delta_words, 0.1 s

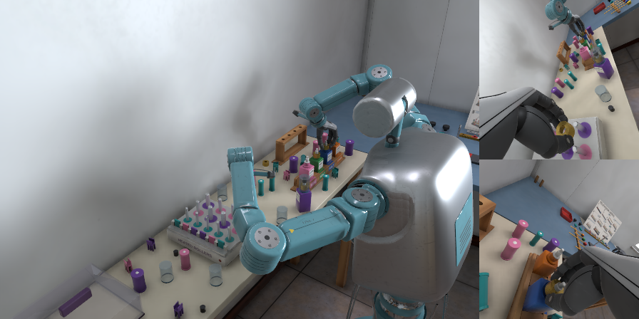R 332 867 1583, 0 100 0, 87 0 50, 19, tips 15 31 124, 24 64 125, 6 64 125. L 3 792 1127, 0 100 0, 0 0 -100, 19, tips 16 -29 124, 24 -63 125, 7 -63 125. Base. Camera 1784, -1 50 86, 100 2 0

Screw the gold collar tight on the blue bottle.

R right 0 tipaway 0 close 15t503522492i498490497m500489496 L right 0 close 15t501479493i498512496m499509496 B500500500
